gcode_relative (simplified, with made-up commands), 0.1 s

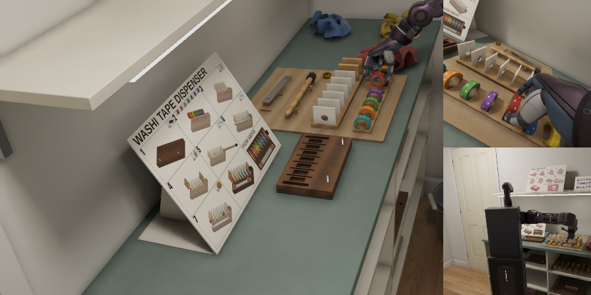R 319 -467 64, 10 30 -95, 95 -31 0, 24, tips 13 14 104, 13 63 105, 5 37 53, -9 35 47, -18 35 43. Base. Camera 488 992 785, 18 -83 -53, -98 -12 -14

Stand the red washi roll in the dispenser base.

G91 G1 X6.3 Y11.5 Z14.2 A0.0 B0.0 C0.0 S8.3
